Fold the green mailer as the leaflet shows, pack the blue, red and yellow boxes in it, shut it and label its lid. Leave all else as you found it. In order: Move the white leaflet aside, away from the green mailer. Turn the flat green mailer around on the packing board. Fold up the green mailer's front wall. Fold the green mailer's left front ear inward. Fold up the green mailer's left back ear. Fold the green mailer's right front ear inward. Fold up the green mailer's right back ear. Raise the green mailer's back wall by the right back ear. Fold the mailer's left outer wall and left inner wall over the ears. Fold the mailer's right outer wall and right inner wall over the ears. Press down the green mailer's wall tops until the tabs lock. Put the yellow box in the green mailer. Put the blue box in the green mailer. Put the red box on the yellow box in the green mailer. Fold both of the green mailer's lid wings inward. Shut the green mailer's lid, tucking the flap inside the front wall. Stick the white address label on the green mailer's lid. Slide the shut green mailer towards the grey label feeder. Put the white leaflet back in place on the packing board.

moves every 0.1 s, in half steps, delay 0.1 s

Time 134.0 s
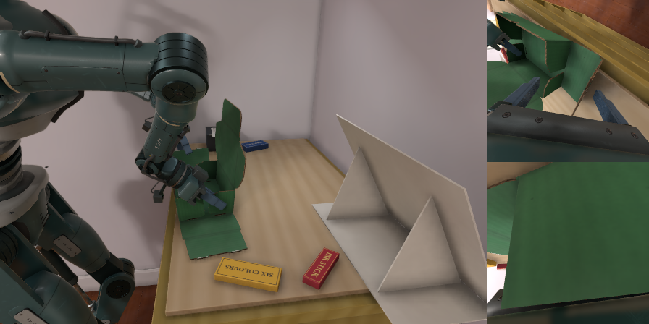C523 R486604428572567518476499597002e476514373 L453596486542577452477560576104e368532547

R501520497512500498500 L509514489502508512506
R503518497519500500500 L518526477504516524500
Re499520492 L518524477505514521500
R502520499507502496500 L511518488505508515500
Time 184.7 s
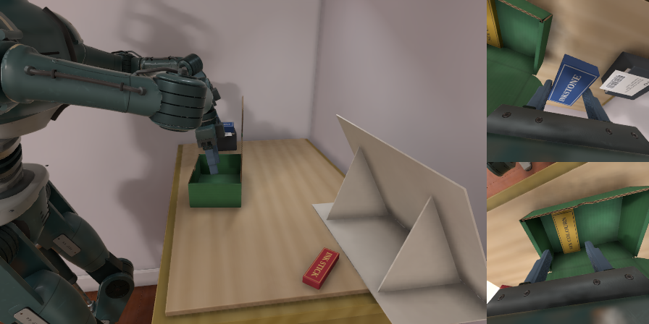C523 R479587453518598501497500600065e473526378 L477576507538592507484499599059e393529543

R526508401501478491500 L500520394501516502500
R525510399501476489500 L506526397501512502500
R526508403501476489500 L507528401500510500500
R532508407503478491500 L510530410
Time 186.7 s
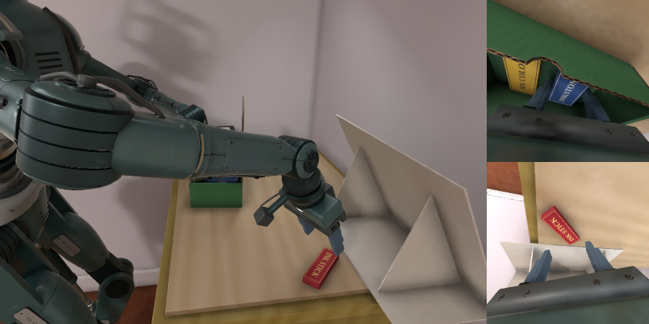C523 R539595378536590525444500583065e463521319 L482608472538592506483500599059e410549524

hold
L498510501501500502514
hold
hold
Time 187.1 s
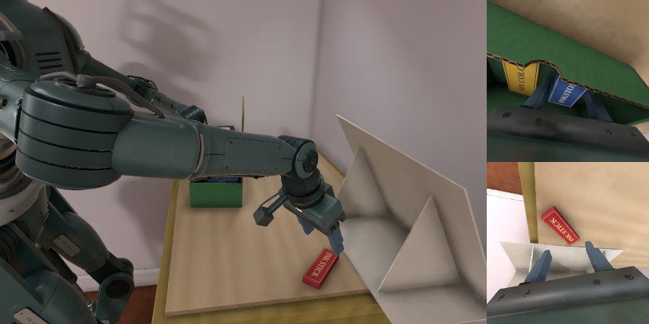C523 R539595378536590525444500583065e463521319 L482609472538592506483500599069e410549523

L500500500
R501516497 L496476499
R503546495 L487434500
R503558495500498500500 L481406500e504462524
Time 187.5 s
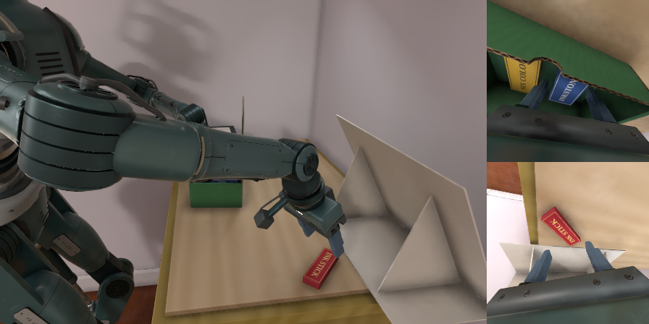C523 R539597378536590525444500583065e463522319 L481606472538592506483500599073e410549524

R503548497 L478400499
R501536497 L490408514499506504500
R500532500 L510422541499518509500
R500522500 L523432562499526511500
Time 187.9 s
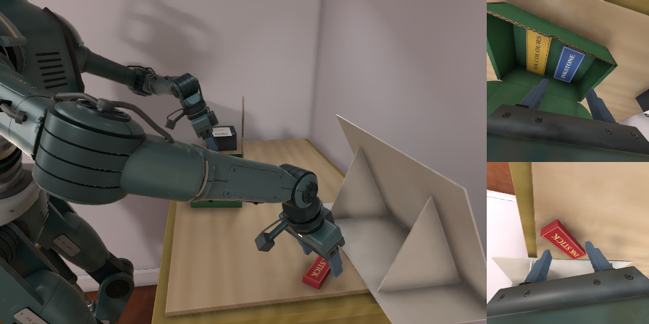C523 R539608377536590525443500582065e464527322 L479585475536593505487500599073e411541529

R500510500 L522432566500530513500
R500502500 L515434558500530513500
L513436552500532513500
L514442548503532514500
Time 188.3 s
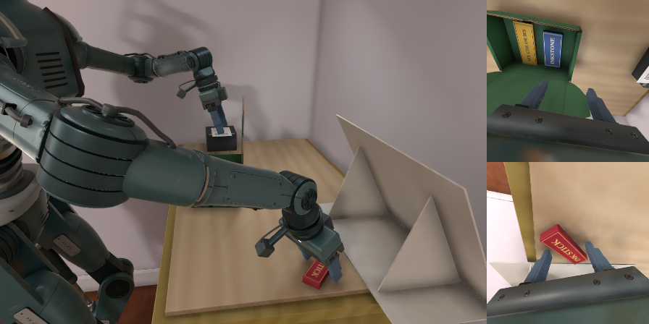C523 R539610377536590525443500582065e464528323 L483570488527596497510500600073e409530534

L513450540504532513500
L518460528504532513500
L526470521504532513500
R500500500 L537484511506532513500
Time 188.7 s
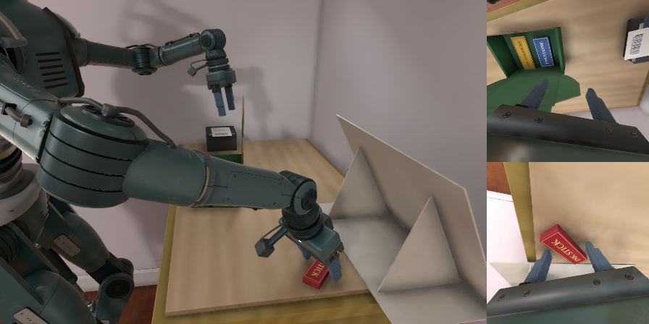C523 R539610377536590525443500582065e464528323 L488559497514599494537500593073e415522533

L549500501508532510500
L541506497505524509500
L520504497
L504500501502502499500
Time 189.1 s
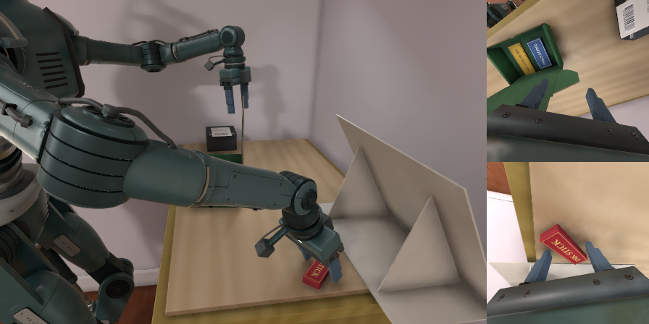C523 R539610377536590525443500582065e464528323 L496560497507600495552500585073e423520527

hold
hold
hold
R500500500500500500497
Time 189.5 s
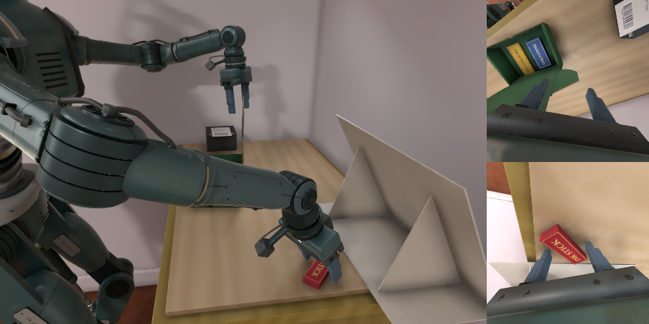C523 R539610377536590525443500582065e464528323 L496560497507600496552499585073e423520526

R500500500500500500496
R500500500500500500497
hold
R500500500500500500497
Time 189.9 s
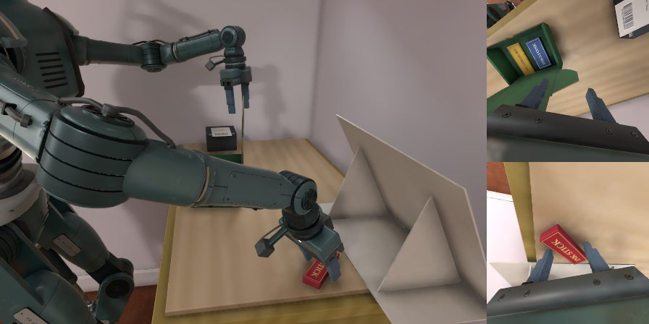C523 R539610377536590525443500582059e464528323 L496560497508600496552499585073e423520526

hold
R500500500500500500497
hold
R500500500500500500497
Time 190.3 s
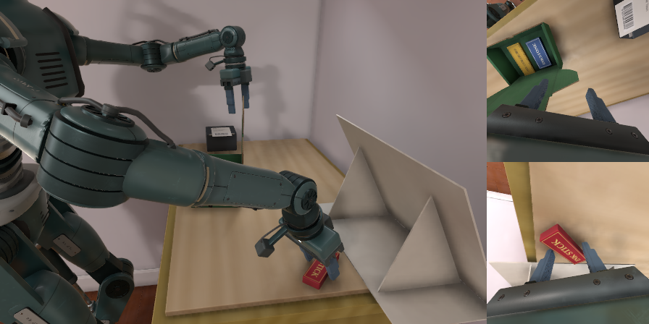C523 R539610377536590525443500582053e464528323 L496560497508600496552499585073e423520526

hold
R500500500500500500497
hold
R500500500500500500497
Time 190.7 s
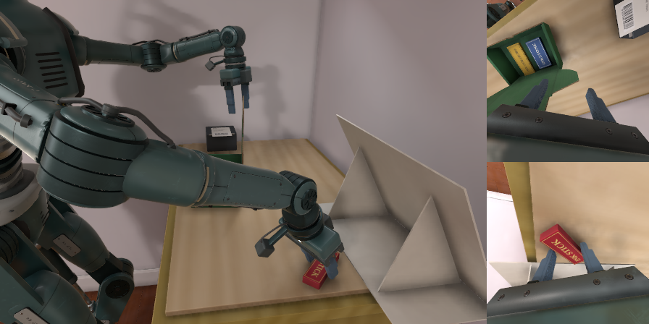C523 R539610377536590525443500582047e464528323 L496560497508600496552499585073e423520526

hold
R500500500500500500497
hold
R500500500500500500497
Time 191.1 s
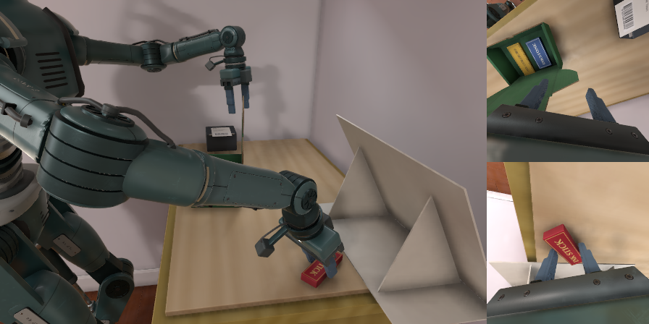C523 R539610377536590525443500582041e464528323 L496560497508600496552499585073e423520526

hold
R500500500500500500497
hold
R500502500500500500497
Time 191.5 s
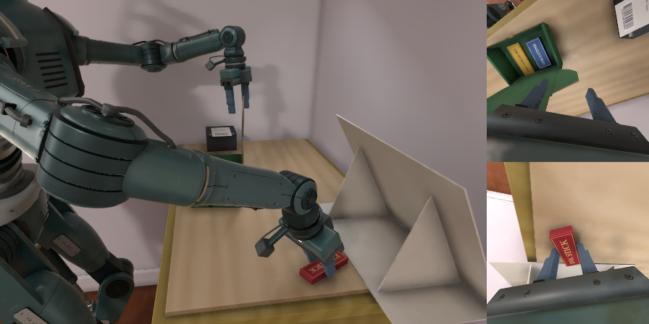C523 R539610377536590525443500582035e464528323 L496560497508600496552499585073e423520526

hold
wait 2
R498490501
R498468501e501478491
R501444502
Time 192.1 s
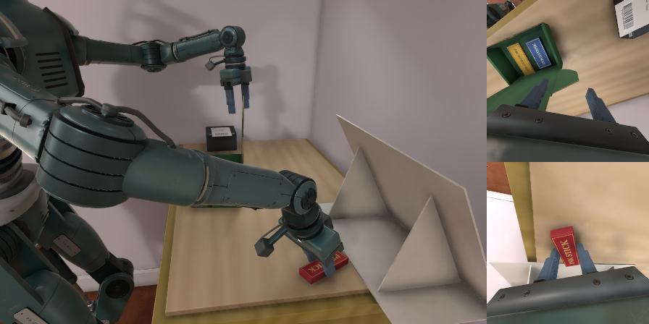C523 R539609377536590525443500582034e464528323 L496560497508600496552499585073e423520526

R500426500
R480434509500508500500
R444464527500520500500
R417484541498526501500
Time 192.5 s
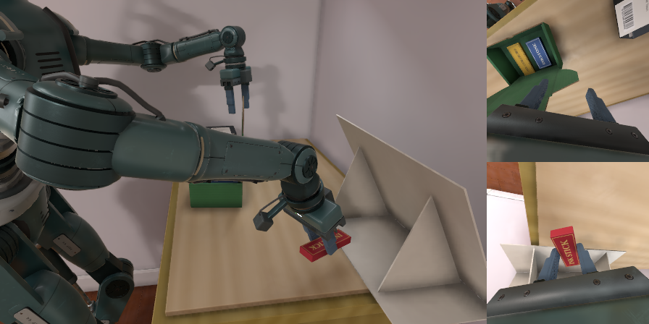C523 R537595378537590524445500584034e462521318 L496560497507600496552499585073e423520526

R410486545499526503500
R412480546501526502500
R415478548500524500500
R416478551500524500500
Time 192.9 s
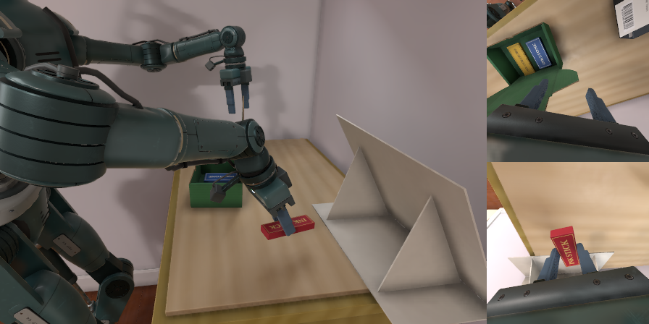C523 R518591387540590516462501593034e461519315 L496560497507600496552499585073e423520526

R417478555501524502500
R422476556501524502500
R423474560500524500500
R424476563500524500500
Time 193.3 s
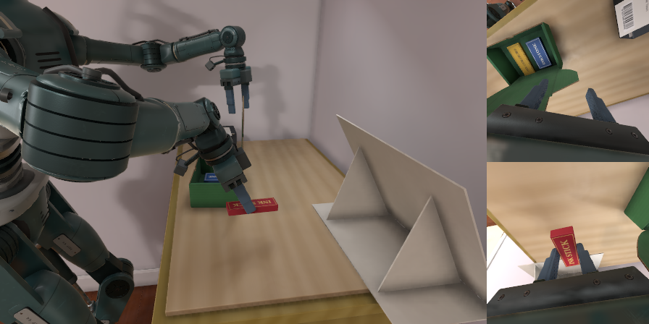C523 R500586399543590509480500598034e464520321 L496560497507600496552499585073e423520526

R430478568500524500500
R436482574498524501500
R442486579498524501500
R450490584500526500500 L500500500
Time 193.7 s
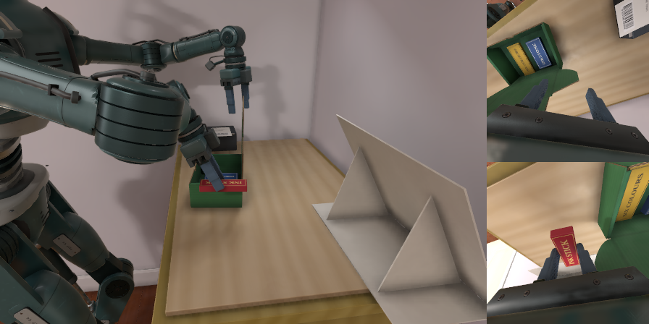C523 R485581414544590501498500600034e472523339 L496560497508600496552499585073e423520526

R460494589500526500500e511508621
R474502593500526500500e503492623
R490510596500524500500e493490618
R505520597500524500500
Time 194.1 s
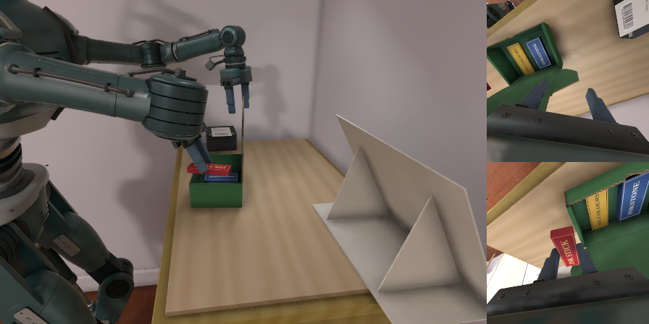C523 R476579434543590492518501598034e475524366 L496560497508600496552499585073e423520526

R518526593502522499500
R519524570502516499500
R511512532502508499500
hold
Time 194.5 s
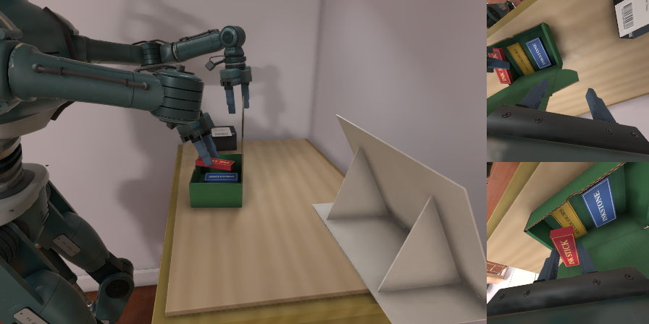C523 R478584453541590484534501594034e470526388 L496560497508600496552499585073e423520526

R502500499
hold
hold
R502508499500484500500
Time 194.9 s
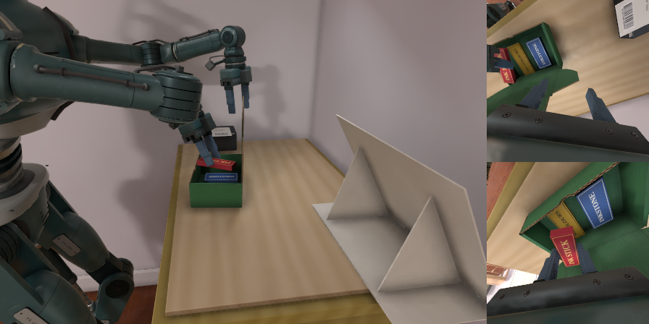C523 R478585454541590485535500594034e470526388 L496560497508600496552499585073e423520526

R504516501500468500500
R504518501500464500500
R504518501500464500500
R504530499500470500500
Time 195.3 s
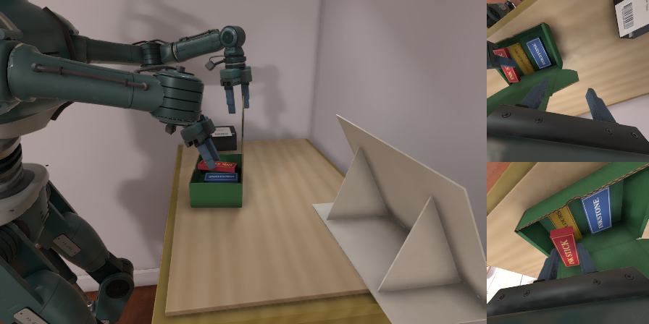C523 R479587454543590492517500599034e471526385 L496560497508600496552499585073e423520526

R502542499501478502500
R504558501501488502500
R506566500500496500500
R506558500
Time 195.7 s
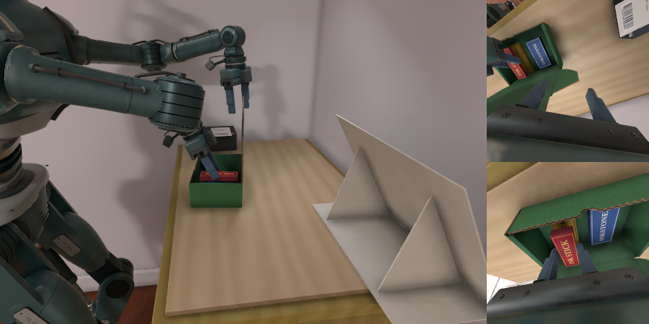C523 R480597454543590500499500600034e471529382 L496560497508600496552499585073e423520526

R504538501
R502518499
hold
hold
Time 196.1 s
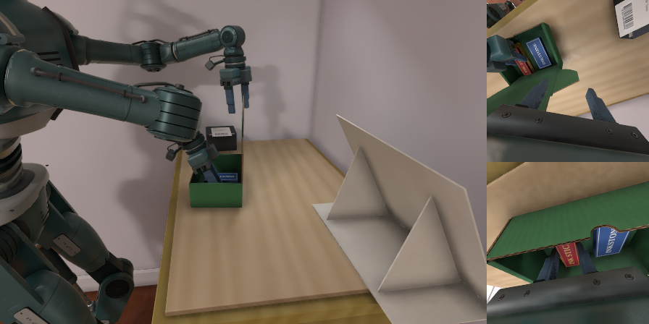C523 R481605454544590500499500600034e470533382 L495559497508600496552499585073e423520526

R500510500500500500514
hold
R502506499
hold
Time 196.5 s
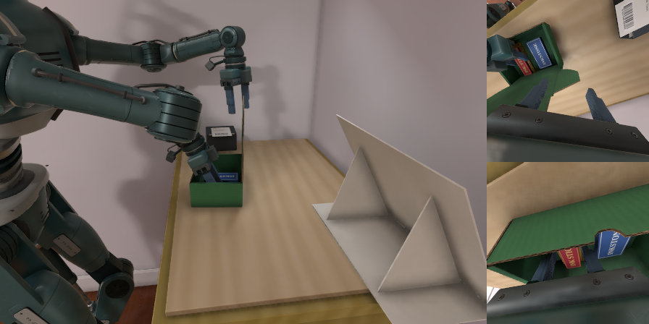C523 R481606454544590500499500600048e470534383 L496560497508600496552499585073e423520526

R500494500
R497464499
R494428500e512470492
R492414501
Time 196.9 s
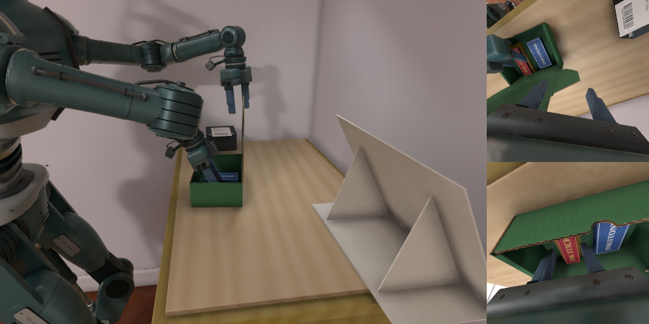C523 R481600454544590500499500600048e471532382 L496560497508600496552499585073e423520526

R494416496499498503500
R508426468499488509500
R523438437499478515500
R528440425499474517500
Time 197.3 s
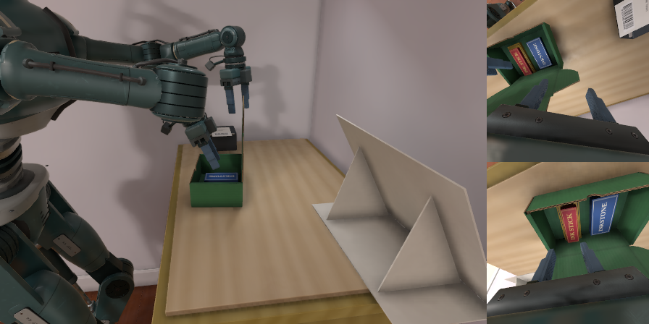C523 R481583449540592503493500600048e474523377 L496560497508600496552499585073e423520526

R524438427497474518500
R521434432496472520500
R522436440494470521500
R527442455494470521500
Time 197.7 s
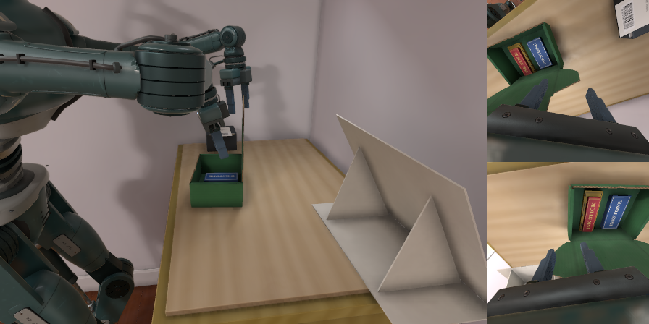C523 R487569433526596508472500596048e476514355 L496560497508600496552499585073e423520526

R533452472492470520500
R545468496491470518500
R551482513491472516500
R532492513493482511500
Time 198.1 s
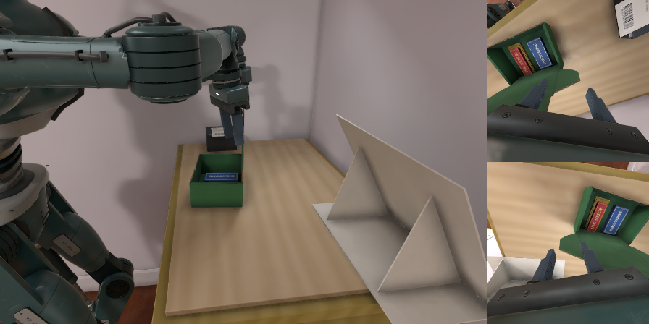C523 R495560429510599506451500587048e476509350 L496560497508600496552499585073e423520526

R510496505
hold
hold
hold
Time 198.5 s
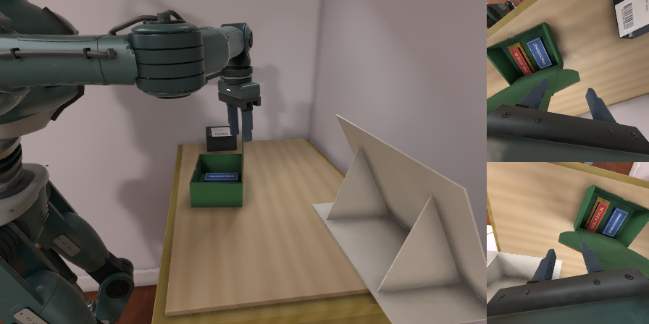C523 R498559430506600504446500584048e477508354 L496560497508600496552499585073e423520526

R502524499501500502522 L503524503499500503497
R504544499499500504500 L506548506499500504500e504510494
R504552499 L506554504501500504500
R503548501 L503544501
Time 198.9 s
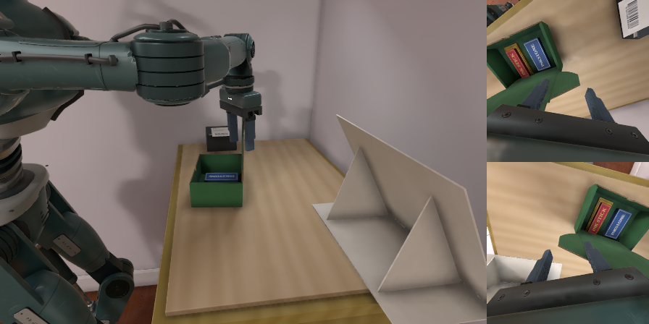C523 R498565430504600504446499584066e477510354 L496566497505600496552501585070e424521525

R500530500 L498526501
hold
hold
hold
hold
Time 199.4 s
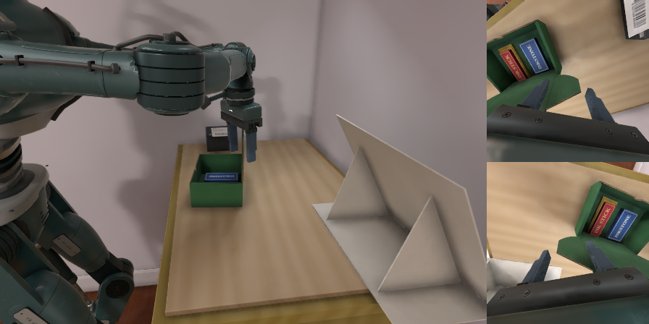C523 R498570430504600504446499584070e476514355 L496571497505600496552500585070e423523525

hold
L503498501
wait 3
R500498500500500500460 L500500500500500500460
R500498500500500500460 L500500500500500500460
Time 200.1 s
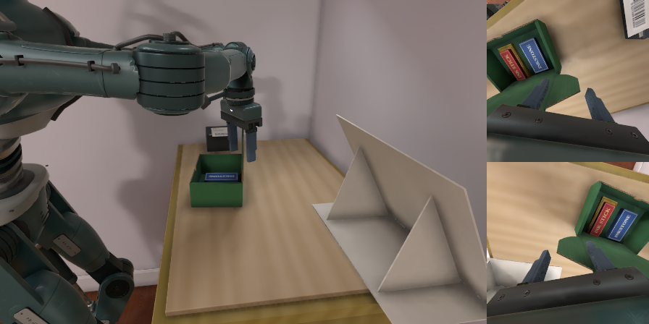C523 R498570430504600504446499584069e476514355 L497571498505600496552500585068e423523525

R500500500500500500460 L500500500500500500460
R500500500500500500460 L500500500500500500460
R500500500500500500464 L500500500500500500465
L499500498
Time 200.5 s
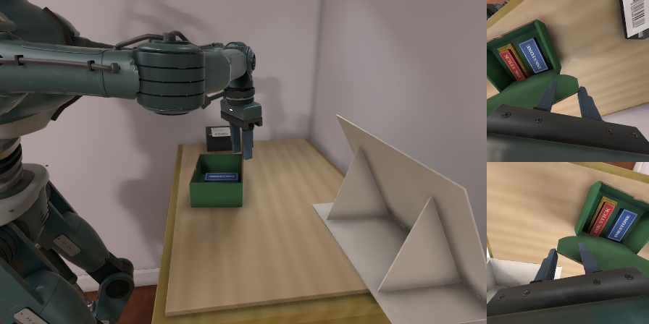C523 R498570430504600504446499584037e476513355 L497571498505600496552500585036e423523525

hold
R500502506
hold
hold
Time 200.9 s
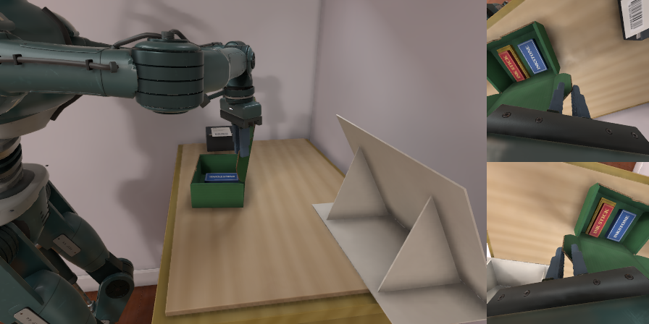C523 R498570430504600503446499584016e476513354 L496570498505600497552500586015e423523525

hold
hold
R477506506501500497492 L477504487497500499485
R455506511501498496492 L454504477499500496500
R456506515501498496493 L456504475499500496500
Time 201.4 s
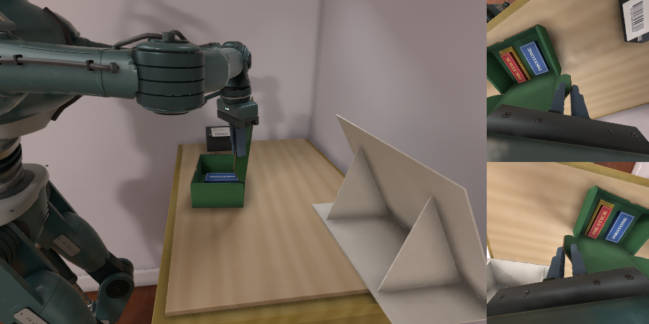C523 R495569431505600504445499584009e476513354 L493570497506600496552500585009e422523527

R471506514499504498500 L470506485499494498500
R480506515497518497500 L479508488501482497500
R482508515498530494495 L482508483503470497500
R484508516501536491500 L484508482503464495500
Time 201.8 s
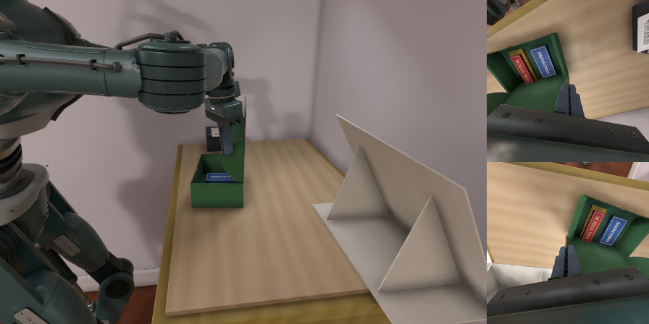C523 R489570434509600504452501588002e477513356 L487570493512599495544499590001e416526531

R484510516501536489500 L484510482502464493500
R484512514501536485500 L484512484501466489500
R484514514503534482500 L482514485498468488500
R481516513504532480500 L481516487497468484500
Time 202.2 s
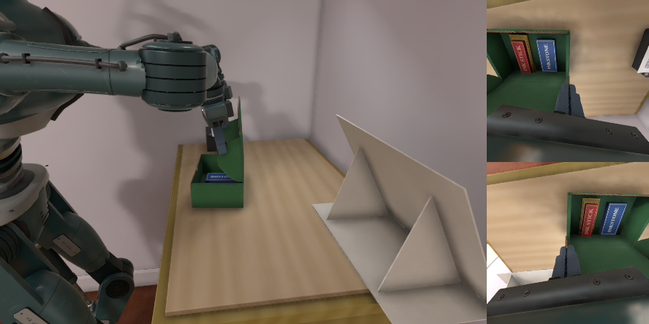C523 R485571437520598502478502598001e477514359 L484572489523597498518498598001e412529533

R482520510505530477500 L482518489496470482500
R482522510506528475500 L482520489495472479500
R484524510506528473500 L482522491494472477500
R484526508507524470500 L483524493492476475500
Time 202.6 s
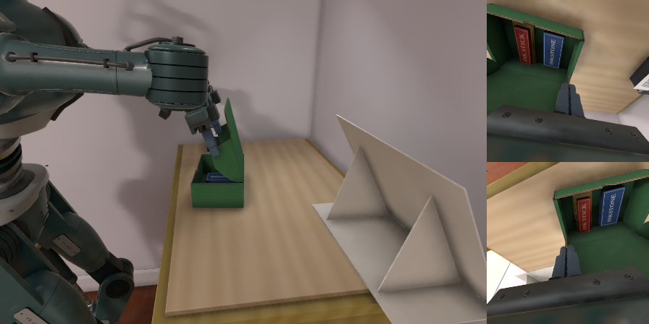C523 R481574440537593501500499600001e477515364 L480575486540592501496501600001e405533537

R485528505507520470500 L484526497494480475500
R486530503507516470500 L485526499494484475500e458514512
R487530498505510471500 L485526501496490476500
R488530496503506472500 L487526504499494477500
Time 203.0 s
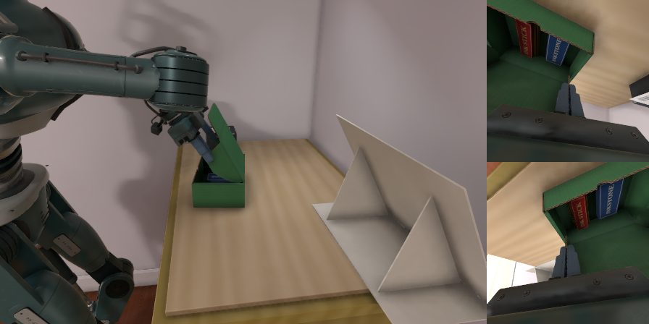C523 R477578442558581500511492599001e476518372 L476580484560580502485509599001e395537539

R490530495501504472500e491504541 L489526504499496477500
R490530495501502472500e489490550 L489526506501498477500
R492528494500502475500e489490548 L491524505500498481500
R496520495501502485500e491498530 L496514506499498492500
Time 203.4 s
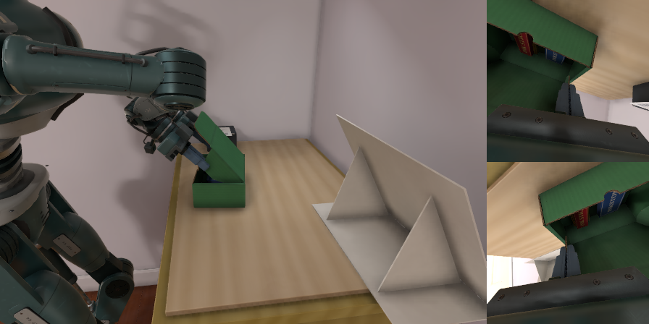C523 R475583442574567501509489599001e474518381 L473585484576564503487512598001e385542540

hold
hold
hold
R503506495500502500512
hold
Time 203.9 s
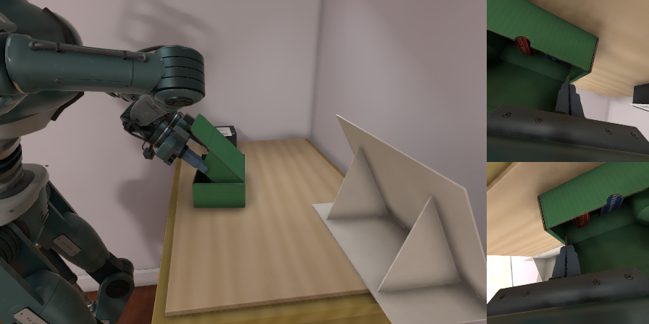C523 R474584442577564501509488599001e473517385 L473586484579561502487512598001e382543540

R502504499 L499502503499498504500
R501502502502502499500
R487498498497496503500e498488507
R468492492487486511500e498462513
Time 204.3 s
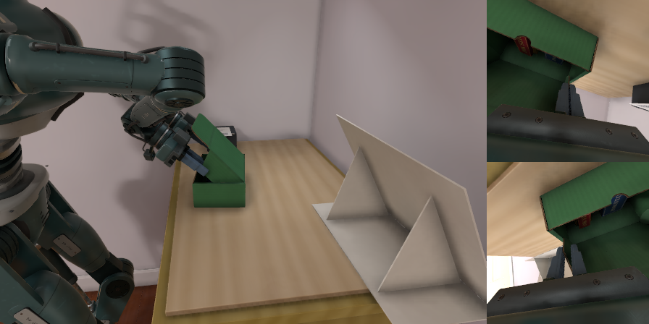C523 R475585441577564500510488599014e473518385 L473585485578562503487512598001e382543540

R459486480483480518500e504458494
R464484461485484526500e514464461
R478474453492492532500
R493456454496498537500
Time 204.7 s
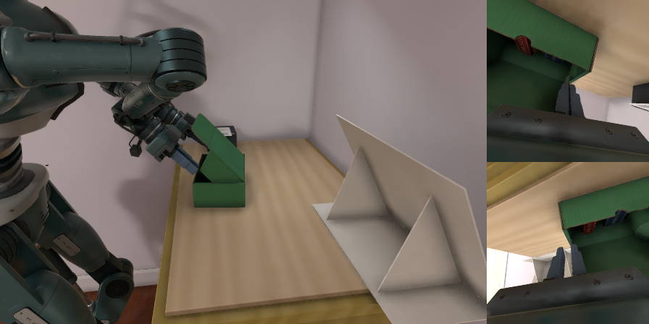C523 R467583436568573502499499600013e474510383 L473585485578562503487512598001e382543540

R508438466500500538500
R521422487502500537500
R532416513503500535500
R542424537506500532500
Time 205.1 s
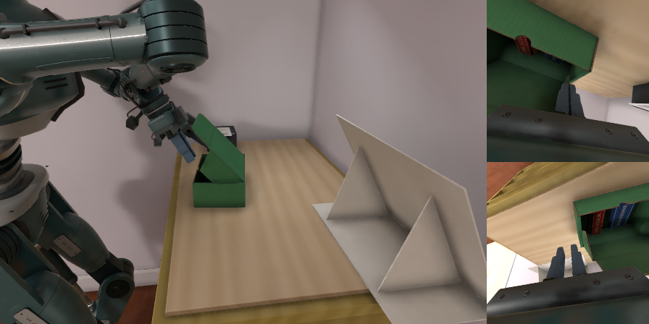C523 R468570429545589501498500600013e476500363 L473585484578562503487512598001e382543540

R536446562507500527500
R515474583506500523500
R496494601505500521500
R489504607503500520500
